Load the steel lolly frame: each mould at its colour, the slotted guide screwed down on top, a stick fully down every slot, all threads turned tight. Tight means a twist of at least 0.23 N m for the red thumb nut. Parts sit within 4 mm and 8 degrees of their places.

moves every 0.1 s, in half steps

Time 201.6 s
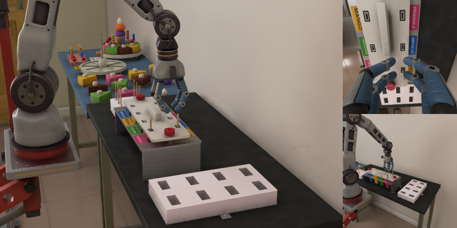C521 R498635621503600499595498531016t518484646i518516647m482516647r482485646e422513615

R448496598500500502500
R448498598
R448500598502500502500
R448500598
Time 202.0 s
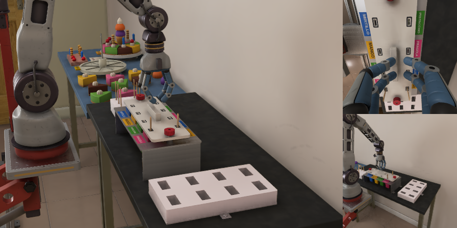C521 R485635643502600498595499531016t518484646i518516647m482516647r482485646e415512619

R450500598
R448500598
R448500598
R448500598504500503500
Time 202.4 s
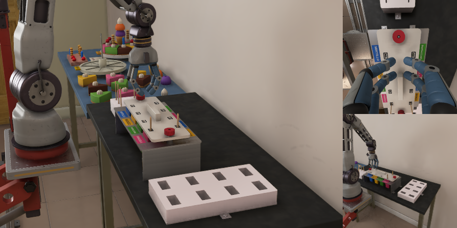C521 R475635663502600498595499531016t518484646i518516647m482516647r482485646e413511623

R450500598
R450500598
R450502600
R448502598502500502500
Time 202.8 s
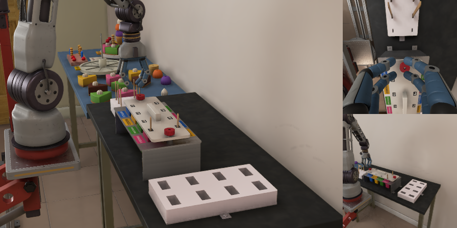C521 R464635683501600499595499531016t518484646i518516647m482516647r482485646e413512628

R448506598
R449510596
R453518591
R461524577502500502500
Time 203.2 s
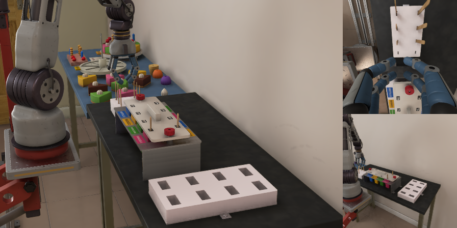C521 R454637702501600499595500531016t518484646i518516647m482516647r482485646e414514638

R475530553
R486528528
R495518509
hold
